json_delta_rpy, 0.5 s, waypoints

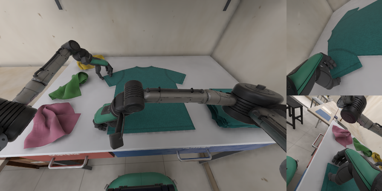R 345 115 838, 1 0 -100, 18 98 1, 36, tips 15 22 124, 21 72 125, 4 73 125, -12 73 122, -27 75 109. L 690 202 837, 0 -1 -100, -61 79 -1, 36, tips 15 -21 124, 21 -72 126, 4 -72 125, -12 -73 122, -28 -75 109. Base. Head -3 36. Camera 181 -4 1212, 67 -4 -74, -5 -100 1

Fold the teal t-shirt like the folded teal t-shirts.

{"right": {"position": {"x": 0.2, "y": 0.1, "z": -5.1}, "thumb": {"thumb_x": 0.2, "thumb_y": 0.2, "thumb_z": 0.3}, "index": {"index_x": 0.0, "index_y": 0.2, "index_z": 0.0}, "middle": {"middle_x": 0.0, "middle_y": 0.0, "middle_z": -0.6}, "ring": {"ring_x": 0.0, "ring_y": -0.6, "ring_z": 0.0}, "little": {"little_x": 0.1, "little_y": -0.2, "little_z": 0.0}}, "left": {"position": {"x": -0.6, "y": 0.1, "z": -5.0}, "grip": 0.38, "thumb": {"thumb_x": 0.1, "thumb_y": 0.3, "thumb_z": 0.1}, "index": {"index_x": 0.0, "index_y": -0.2, "index_z": 0.0}, "ring": {"ring_x": 0.0, "ring_y": 0.1, "ring_z": 0.0}, "little": {"little_x": 0.1, "little_y": 0.3, "little_z": 0.0}}, "base": {"forward": -0.2, "left": 0.1, "turn_left": 0.0}}
